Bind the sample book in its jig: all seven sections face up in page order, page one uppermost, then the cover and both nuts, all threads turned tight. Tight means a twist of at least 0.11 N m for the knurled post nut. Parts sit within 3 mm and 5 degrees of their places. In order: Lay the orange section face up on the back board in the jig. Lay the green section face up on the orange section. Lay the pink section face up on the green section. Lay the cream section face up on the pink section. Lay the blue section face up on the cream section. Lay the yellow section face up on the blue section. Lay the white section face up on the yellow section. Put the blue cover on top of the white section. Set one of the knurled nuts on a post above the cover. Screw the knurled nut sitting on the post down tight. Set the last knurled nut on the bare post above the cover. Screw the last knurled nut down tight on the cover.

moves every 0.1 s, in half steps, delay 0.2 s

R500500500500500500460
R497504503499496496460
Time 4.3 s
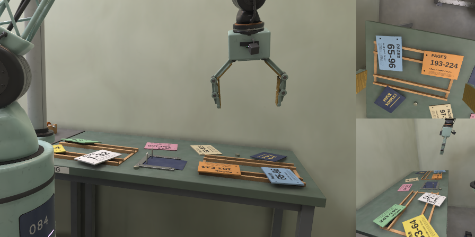C510 R559528486514596525402511516176e467364436

R492510507499490490460
R485516512498482482464
R483522512495478474500
R479524513492474471500
R479524518490474472500
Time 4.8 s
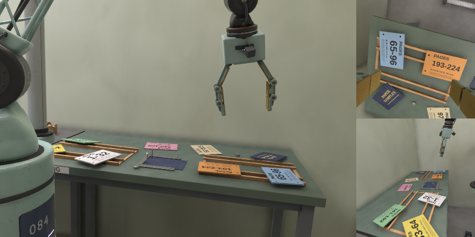C510 R556531488523594525403522504129e464363437

R480522515487474473500
R482522515485474475500
R482524515483474476500
R481524513481476477500
R482524515480476477500
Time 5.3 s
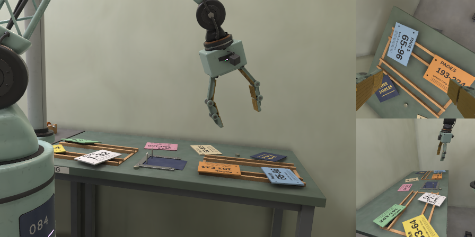C510 R551537492539589522413544478129e460363443

R480524511478476478500
R482522510476476479500
R483522512474476479500
R485520512475478481500
R486520513473478482500
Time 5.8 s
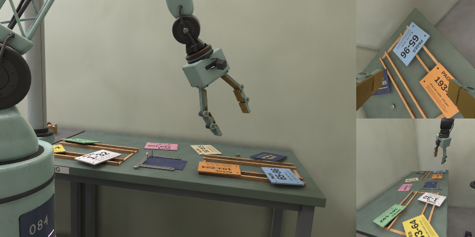C510 R547543495553584515431553450129e460366454

R485520512473478482500
R487518511476482485500
R493510504485490493500
hold
R500500500
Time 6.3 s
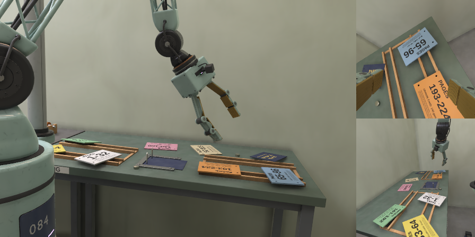C510 R543547498562578508449548429129e461370465

hold
hold
R505510496499496503500
R509524490494490506500
R514544487487484506500
R512558492479480501500
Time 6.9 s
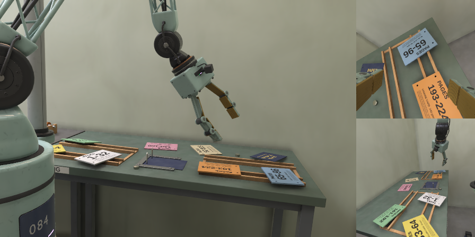C510 R544548497561579508449546427129e463371465

R506562500473478495500
R500556506471478489500
R492546509471480484500
R486542513470482481500
R477534519468484481500
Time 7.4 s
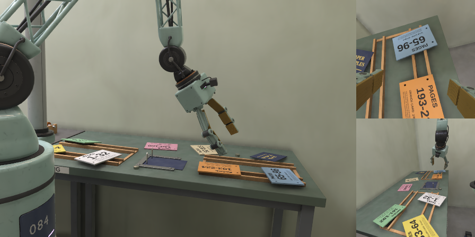C510 R546562496562578503465531411129e474382479

R471524520468484481500
R471516520471486483500
R471512520473488484500
R476510517479492488500
R481506513484494491500
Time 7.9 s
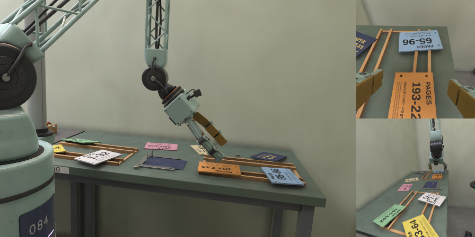C510 R540569501574567494483510402129e471396501

R489504506490496495500
R494502502495498498500
R500500500
hold
hold
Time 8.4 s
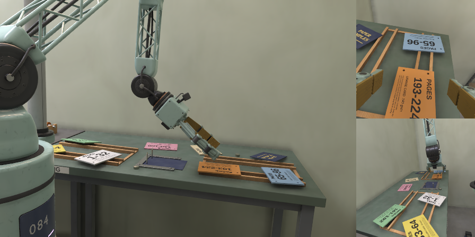C510 R536570503578562490488500401129e468400509

R506510498
R512528498
R518544498
R518552498
R512546498
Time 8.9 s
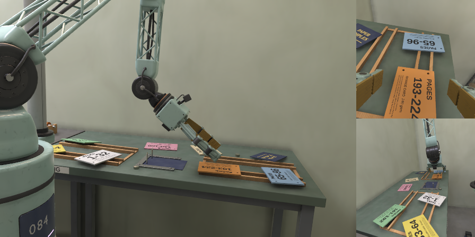C510 R538574503578562490488500401129e472405511

R506534500500500500500
R500518500
R500508500
hold
hold
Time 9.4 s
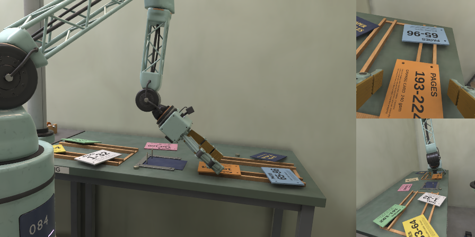C510 R540583503578562490487500401129e477413515

R500500500500500500465
hold
hold
hold
hold
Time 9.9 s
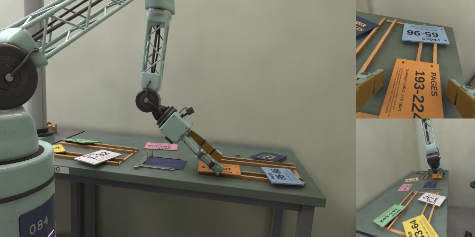C510 R540583503578562490487500401112e477413515

hold
hold
R500484500
R500458500
R501434504500490500500
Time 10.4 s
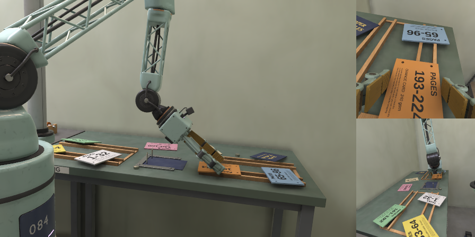C510 R540582503578562490487500401103e477412515

R506422511500478500500
R512432515500468500500
R515450518502462499500
R515470518502460499500
R513480519502458499500
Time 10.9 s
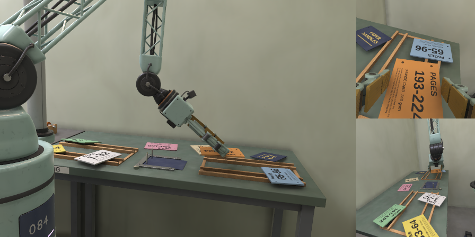C510 R542566506578562505507499400103e474395499

R511484520502458499500
R510490518503458501500
R506492517503458501500
R501492515503458501500
R496492512503458501500
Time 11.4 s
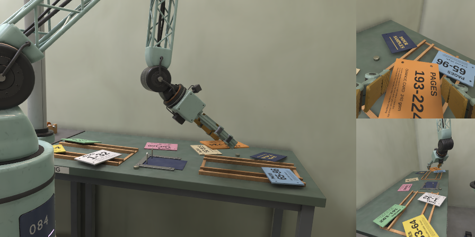C510 R544562510572562532541499409103e483391483

R491492510503456501500
R484492508503456501500
R479492505503458501500
R473492503503458501500
R469494502503458503500
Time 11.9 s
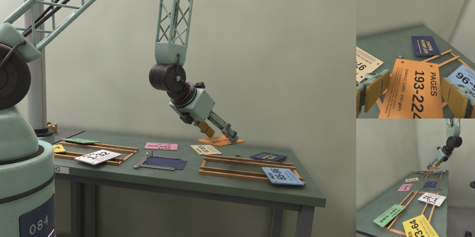C510 R541559513556562555571499429103e492389466

R464494500501456504500
R460492499501456502500
R454492497503458501500
R452492495503458503500
R447492493501458504500
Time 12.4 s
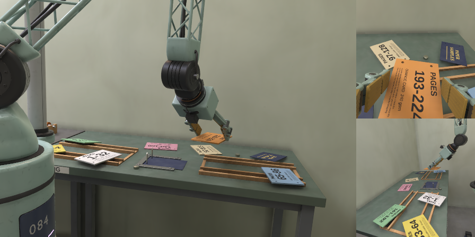C510 R532557513533562571591499459103e497387450

R444492490501456502500
R440494491501458502500
R437494490501458502500
R433492489501458502500
R430492486501458502500
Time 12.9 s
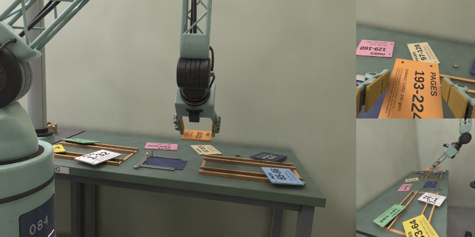C510 R517555511506562578600499493103e499385440

R428494487501458504500
R425494485501458504500
R423492484501458502500
R418492484501458502500
R420494483499460503500
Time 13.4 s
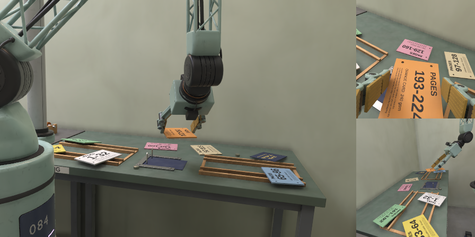C510 R498553507478562576596499529103e498384438

R425498484499462503500
R436504486499466503500
R452514491499474503500
R471514495499484504500
R489508498
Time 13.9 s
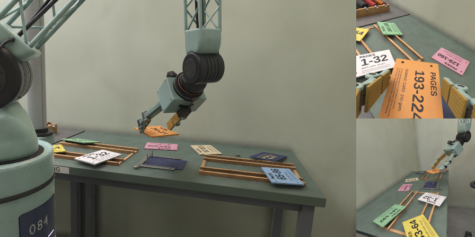C510 R481553503457562566583499555103e497384441

hold
R500500500
hold
B503500503
B509500511
B519500523
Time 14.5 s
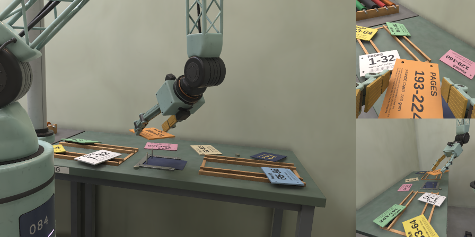C510 R480554502454562564582500558103e499385442

B529500535
B539499546
B548497555
B555494563
B561491570
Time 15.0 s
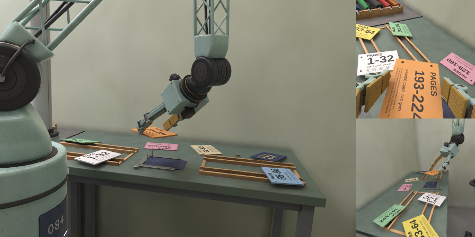C510 R482554509448562559575500567103e509385453

B565488575
B568484578
B568480580
B567476580
B563472578
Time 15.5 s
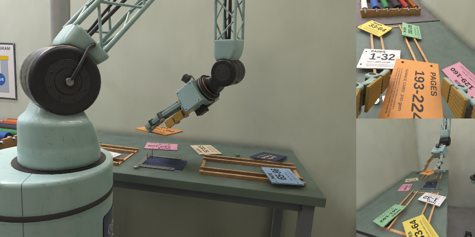C510 R486554520434562542555501584103e527385473

B558470574
B552471568
B544472561
B536474552
B528478542
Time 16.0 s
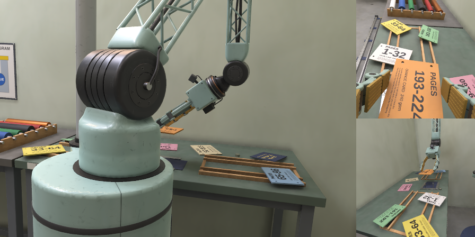C510 R487554523425562524531501595103e539385487

B520483531
B512489520
hold
hold
hold
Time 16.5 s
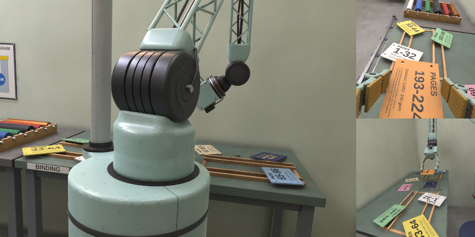C510 R486554521423562515519500598103e542385491

B501499501
hold
hold
hold
hold
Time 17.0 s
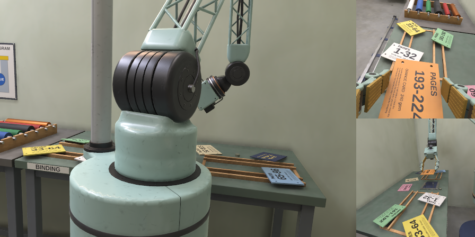C510 R486554521423562515519500598103e542385491

R508518497
R516538497
R522554497
R523556494
R520556495
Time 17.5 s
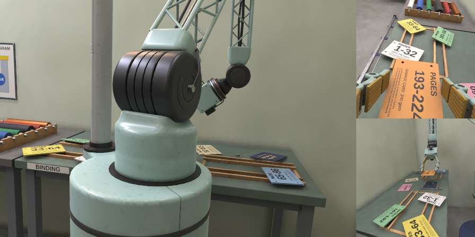C510 R488559521422561515519500598103e548392496

R518550496
R512540498
R508530497
R504522499
R502516499
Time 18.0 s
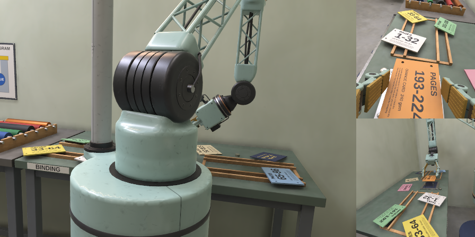C510 R493572520422561515519500598103e556403503

R500512500
R500512500
R500512500499500498500
R500510500
R500506500
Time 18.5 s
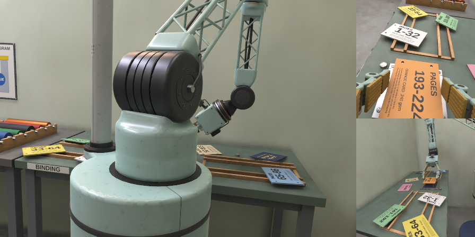C510 R493576520423562515519500598103e557406505

hold
hold
hold
R500510500
R500522500
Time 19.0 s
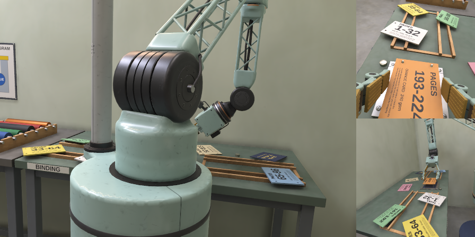C510 R493577520423562514519500598103e557406506

R501528502
R500528500
R500524500502500499500
R500520500
R502512499
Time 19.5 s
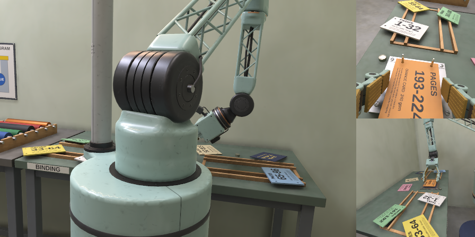C510 R493583520423562515518500598103e560413510

hold
hold
R500500500499500498523
R500500500500500500500
hold
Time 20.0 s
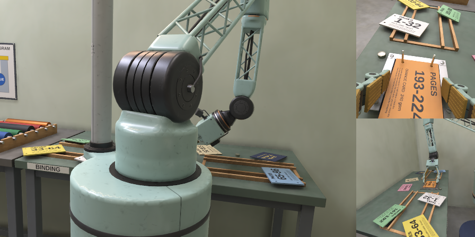C510 R493585520423562515519500598103e561414511

hold
hold
hold
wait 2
R500478500
R498454501
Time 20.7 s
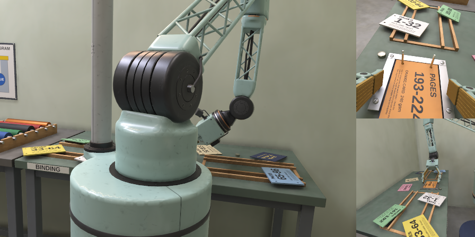C510 R493585520423562515519500598127e561414511

R492430509500502500500
R487422524496506501500
R474432547492510503500
R462450568491514503500
R454472583491518503500
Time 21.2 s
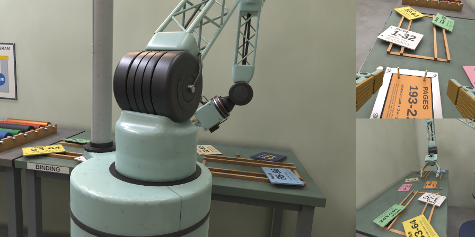C510 R491568524424562516523503597127e550398502

R451484585491520505500
R452490588491522505500
R452494588489522506500
R456498581491522505500
R463506572492520503500
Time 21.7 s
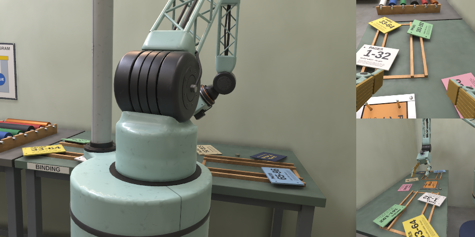C510 R478564546425563521538514592127e533395506

R473516551497516503500
R482522534499510503500
R493518517
R498508505
hold
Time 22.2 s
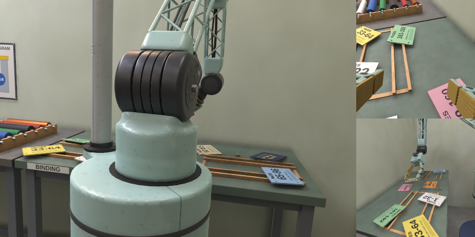C510 R472567558427563525546520586127e526398512

R501502502502502499500
R501500502
hold
B499501500
B495505500
